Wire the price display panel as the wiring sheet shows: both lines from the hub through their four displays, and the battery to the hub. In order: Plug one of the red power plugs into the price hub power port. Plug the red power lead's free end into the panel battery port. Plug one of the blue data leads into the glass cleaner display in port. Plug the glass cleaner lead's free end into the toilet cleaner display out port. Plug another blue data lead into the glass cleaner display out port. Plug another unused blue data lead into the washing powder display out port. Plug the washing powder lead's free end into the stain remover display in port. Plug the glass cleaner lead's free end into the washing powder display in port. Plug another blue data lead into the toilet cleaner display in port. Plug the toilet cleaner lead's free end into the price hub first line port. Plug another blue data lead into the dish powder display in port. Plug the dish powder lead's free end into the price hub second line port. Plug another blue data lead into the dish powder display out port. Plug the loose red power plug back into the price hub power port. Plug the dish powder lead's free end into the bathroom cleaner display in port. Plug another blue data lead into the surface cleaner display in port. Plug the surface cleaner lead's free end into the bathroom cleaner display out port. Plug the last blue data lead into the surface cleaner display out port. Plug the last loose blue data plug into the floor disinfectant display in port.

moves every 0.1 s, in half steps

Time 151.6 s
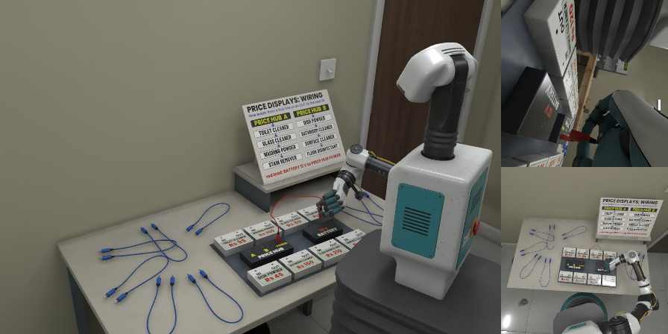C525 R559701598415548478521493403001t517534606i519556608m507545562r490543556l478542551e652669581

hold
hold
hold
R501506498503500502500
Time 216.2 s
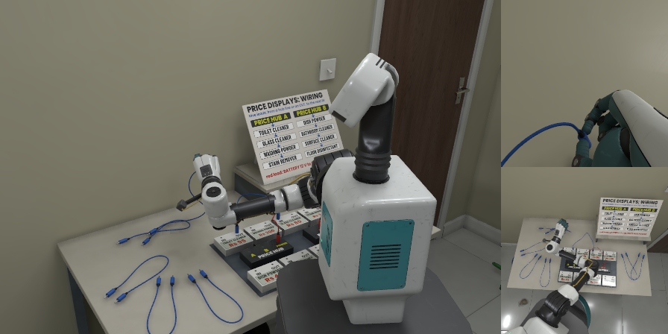C525 R464667608498544590466415541002t518535607i519557608m506546562r490543556l477542551e552665568

R472532481474482517500
R474528482474484517500
R483516486481490511500
hold
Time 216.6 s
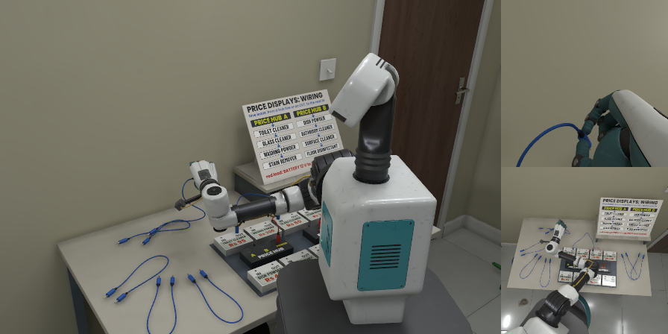C525 R458674605484557581470419551002t518535607i519557608m506546562r490543556l477542551e553666568

R500498497500498500500
hold
hold
R498498496499500502500
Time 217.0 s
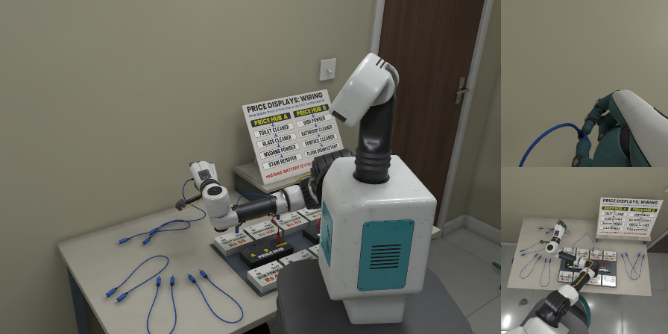C525 R458674605482558580470420551002t518535607i519557608m506546562r490543556l477542551e553665568

R489510489488494509500
R479522481477488513500
R475526473472486516500
R475526470471486518500
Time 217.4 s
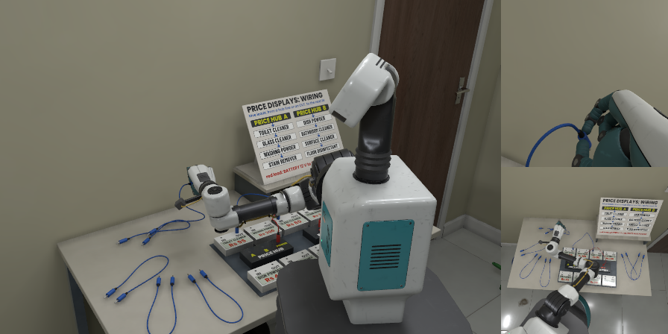C525 R454679601473566570472425560002t518535607i519557608m506546562r490543556l477542551e553666568

R476526469470488519500
R476526469470488519500
R476522466468488518500
R479520465469488516500
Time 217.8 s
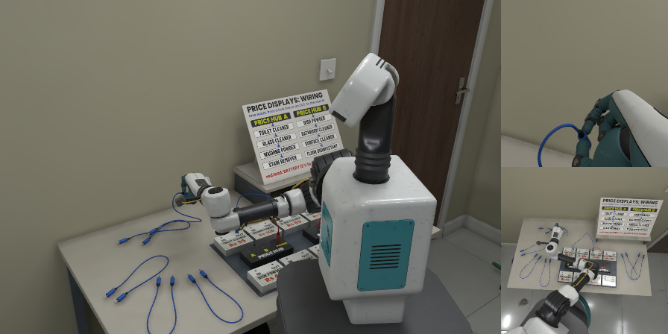C525 R449685594458575552476436573002t518535607i519557608m506546562r490543556l477542551e554668567

R482518465471490518500
R483516466472492516500
R485512473477494513500
R489508479483494509500
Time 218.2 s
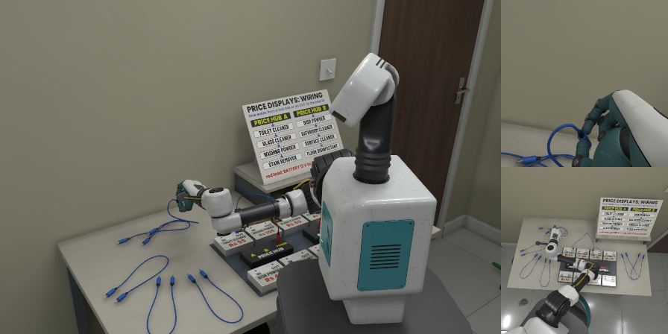C525 R445689588447578534478449583002t518535607i519557608m506546562r490543556l477542551e555668566

R496504486489496504500
hold
R500496497
hold
hold
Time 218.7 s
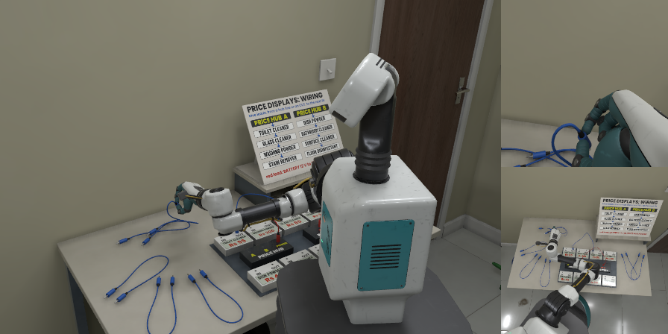C525 R444690586445578529477452585002t518535607i519557608m506546562r490543556l477542551e555667567

hold
R498498499t502509496
R496498499
hold
hold
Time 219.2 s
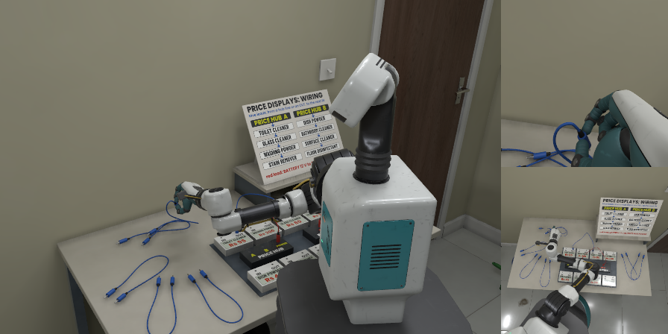C525 R443690586445578529477452585002t519534607i519557608m506546562r490543556l477542551e555668566

R500498497
hold
hold
B501501497
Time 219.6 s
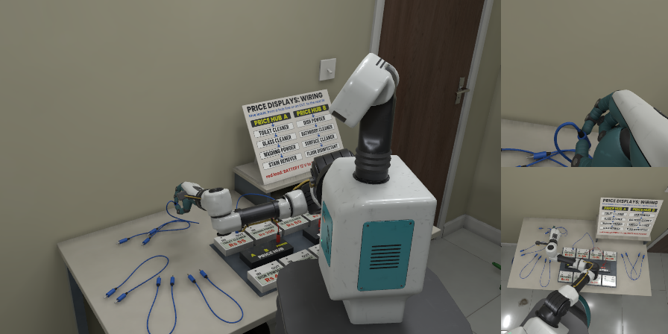C525 R443690586445578529477452585002t519534607i519557608m506546562r490543556l477542551e555668566

B503504489
B506508477
B509511465
B513515454
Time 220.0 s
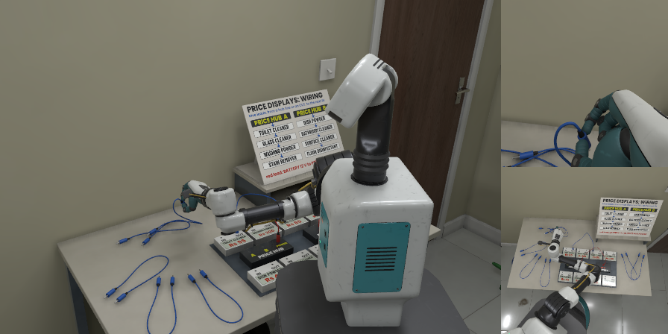C525 R448690589446578532481452586002t519534607i519557608m506546562r490543556l477542551e560669563

B516518443
B518520435
B520522428
B521524425
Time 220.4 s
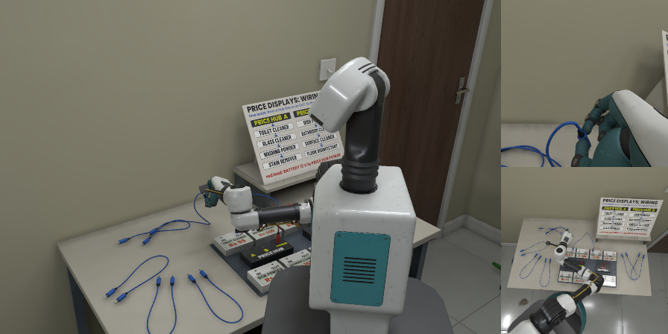C525 R470690599454578542499452588002t519534607i519557608m506546562r490543556l477542551e572668553

B522525422
B522524422
B522524423
B520523427
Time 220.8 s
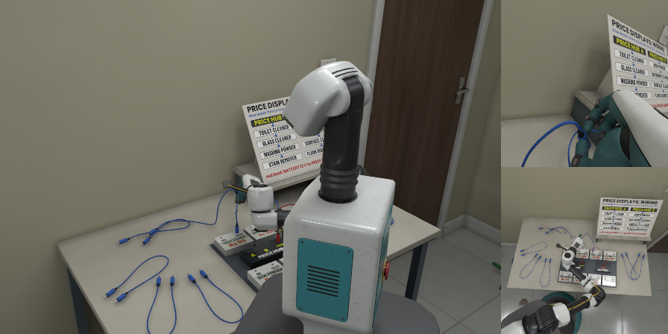C525 R493690605463578550517452586002t519534607i519557608m506546562r490543556l477542551e585668536

B519521432
B517518440
B513515451
B510512462
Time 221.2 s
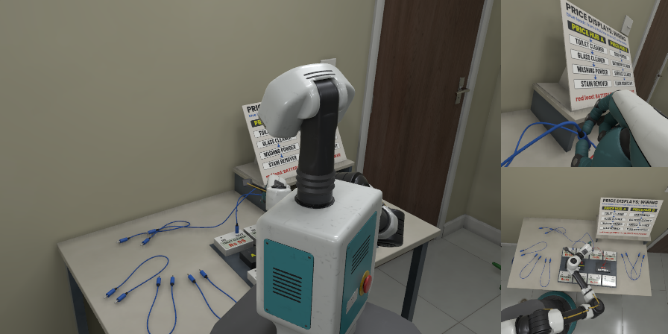C525 R517690606474578557534452581002t519534607i519557608m506546562r490543556l477542551e593668522

R501498498 B507509473
B504505485
hold
hold
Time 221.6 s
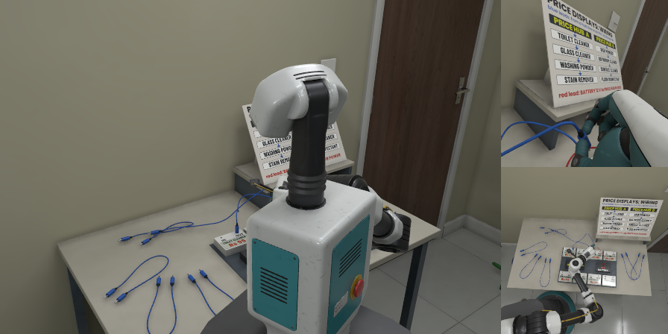C525 R523690606477578558538452579002t519534607i519557608m506546562r490543556l477542551e594668517

hold
B500500500
hold
hold
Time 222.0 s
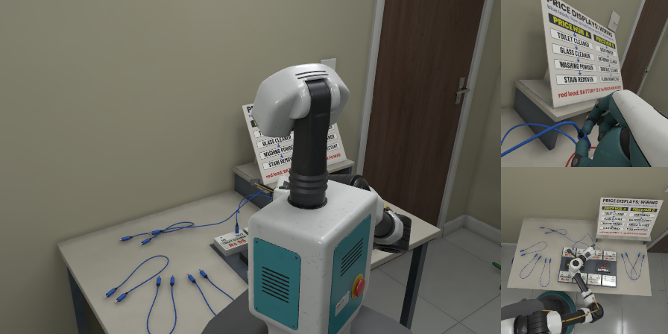C525 R523690606477578558539452579002t519534607i519557608m506546562r490543556l477542551e594668517

hold
R489502494497498508500
R477506490495496516500
R465502483490496525500
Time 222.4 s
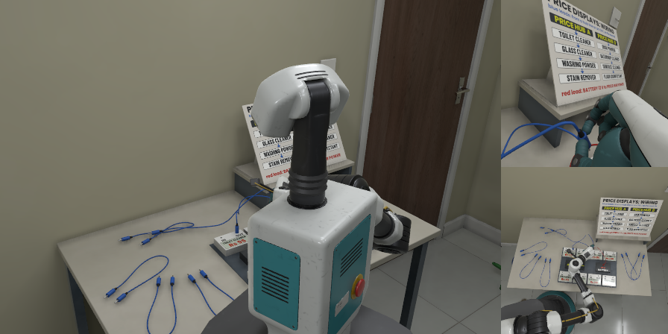C525 R521691605472578556540456580002t519534607i519557608m506546562r490543556l477542551e594669517

R458496479488496531500
R453490476486494534500
R451490474484494536500
R454492474486494534500t501510495i501491494m500499501
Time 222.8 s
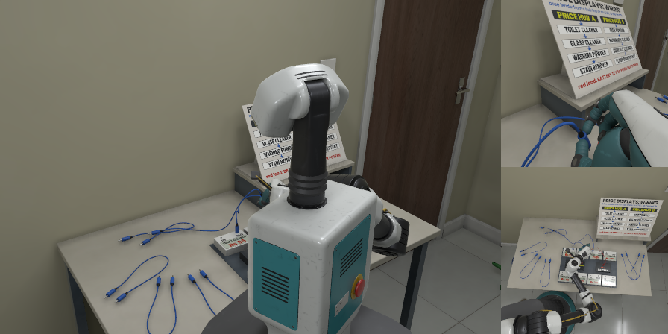C525 R511690600453574548545474585002t519534607i519557608m506546562r490543556l477542551e593671516

R453500476486494534500t501509495i501492495
R461522482485496532500
R470542489488498529500
R484554495494498518500t501510495i501491495
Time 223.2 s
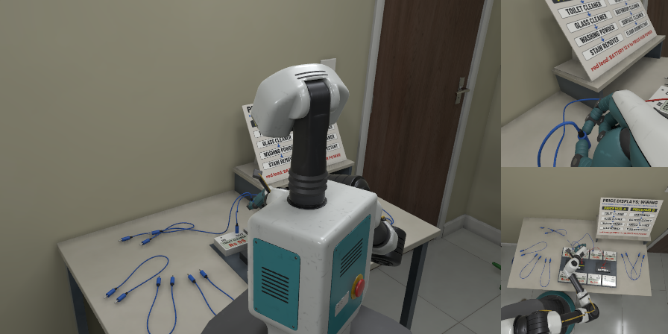C525 R503694596435565539547494588002t519534607i519557608m506545563r490543556l477542551e589676512

R492548497t501509495i501492495
R497530498499500502500
R498510499
hold
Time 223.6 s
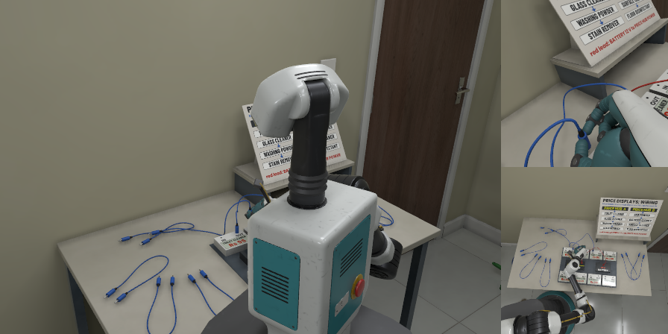C525 R502701596433564538547497588002t519534607i518557608m506545563r490543556l477542551e587681508

hold
R498496499
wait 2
R498494499
hold
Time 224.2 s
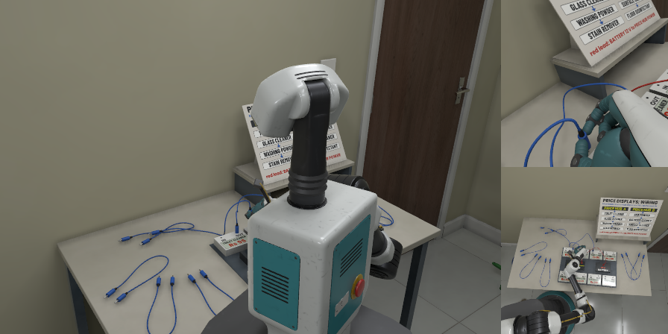C525 R502701596433564538547497588002t519534607i518557608m506545563r490543556l477542551e587681508

hold
hold
R493480502497496498500
R486464504494490495500
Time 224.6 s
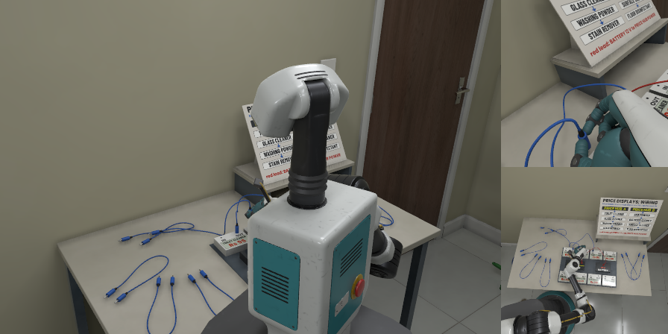C525 R502701596433564538547497588002t519534607i518557608m506545563r490543556l477542551e587680509

R475466509489480491500t500510495i502491495
R466484511486472489500i502492495
R460494515486466489500t499509495
R459496513487464490500t500511494i501490494
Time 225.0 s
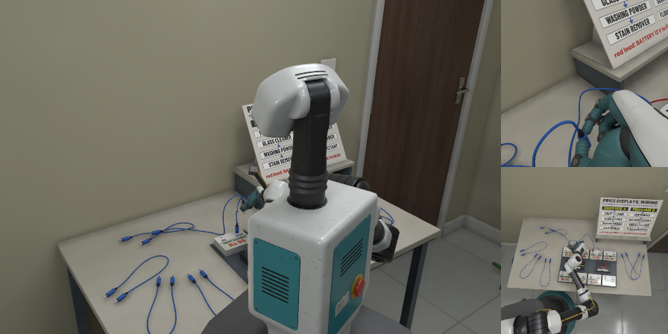C525 R495697598432571518529503596001t519535607i519557608m506545563r490543556l477542551e586675518

R457492509491464495500t501513493i502488493
R458488508493462499500t502515492i503487492
R457480507496462502500t501516490i503485490
R457474507499462504500t502518489i504484489
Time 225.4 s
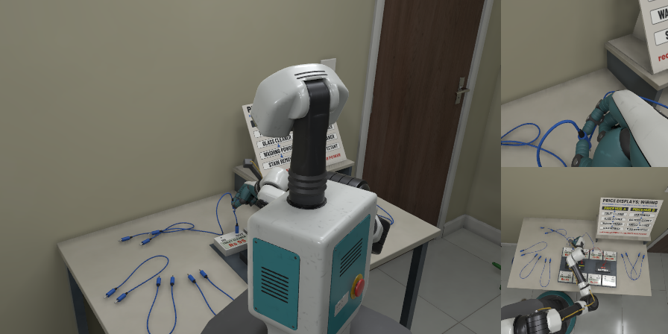C525 R487695599432573496502508600001t518535607i518557608m506545563r490543556l477542551e580672524

R456466504503462510500t502519488i504483488
R456460504506464512500
R460454502507468513500
R466454501507472513500
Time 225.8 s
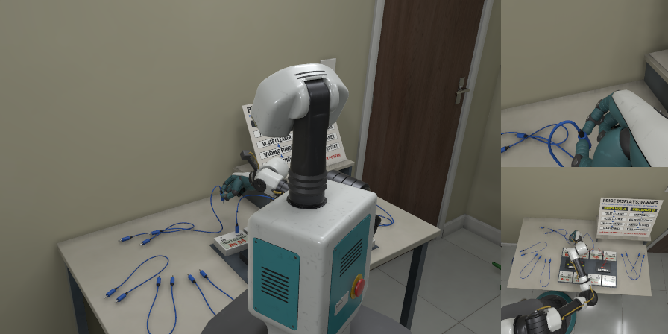C525 R477688600429568480476504597001t518535607i518557608m506545563r490543556l477542551e575670529

R474456500509476512500
R481462498507482511500t501515491i503486491m500501499
R490476497t500510494i502490494r500500499l501500499
Rt500509495i501492495
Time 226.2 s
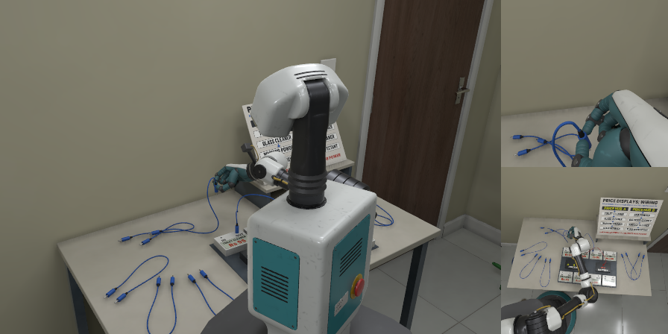C525 R473681600428564473463498593002t518535607i518557608m506545562r490543556l478542551e573667532

Ri502492495
hold
hold
hold
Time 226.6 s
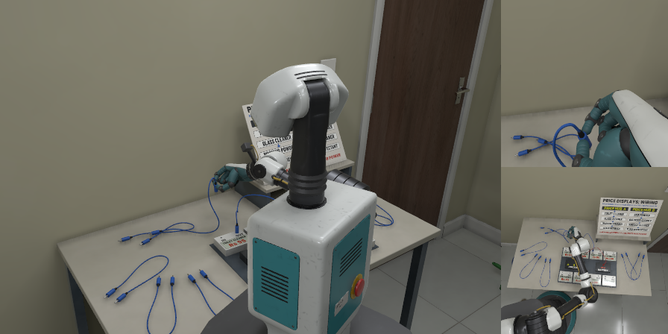C525 R473681600428564473464498593002t518535606i519557608m506546562r490543555l478542550e573667532

hold
R501498496
hold
R501496496
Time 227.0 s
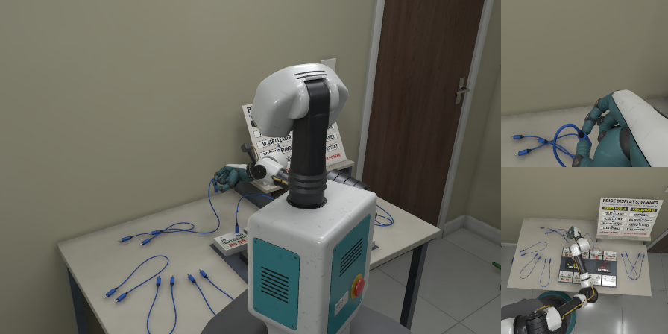C525 R473681600428564473464498593002t518535606i519557608m506546562r490543555l478542550e573667532

hold
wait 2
B500499495
B501496483
B501493467
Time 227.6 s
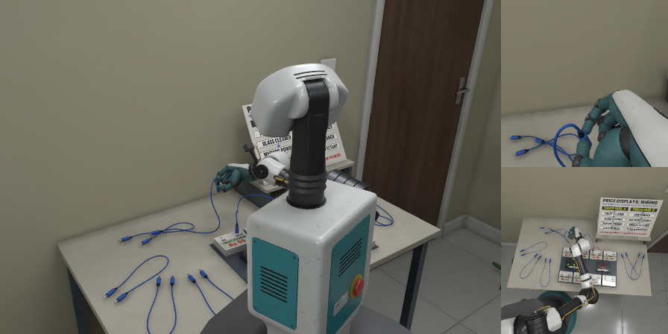C525 R475681600428564474465498594002t518535606i519557608m506546562r490543555l478542550e576667532

B502489451
B502486440
R501496498502498501500 B502485434
B502485435
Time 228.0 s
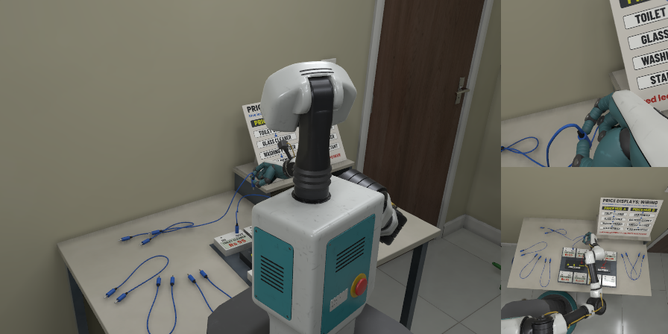C525 R509681612424564487481498598002t518535606i519557608m506546562r490543555l478542550e594667527

B502486440
B502489452
B501493468
B500497485
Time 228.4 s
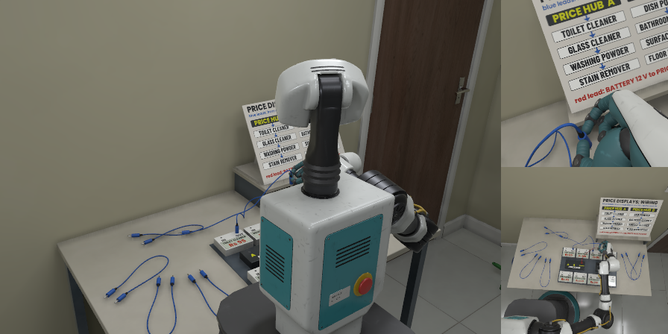C525 R536681616423564497494497600002t518535606i519557608m506546562r490543555l478542550e610667520

Rt502509496i501491495r500500501l500500501
hold
hold
hold
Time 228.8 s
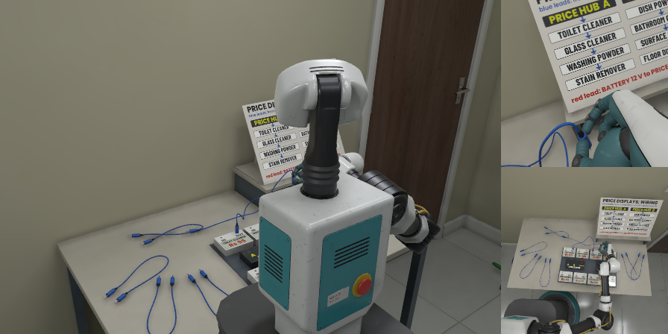C525 R538681616423564499496497600002t518535607i519557608m506546562r490543556l478542551e611667519

hold
hold
R498496496
hold
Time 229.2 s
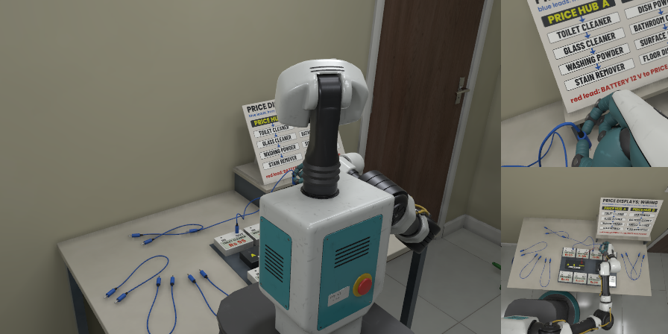C525 R538681616423564498496497600002t518535607i519557608m506546562r490543556l478542551e611667519

hold
hold
R502518507502500501500
R506544518506500502500
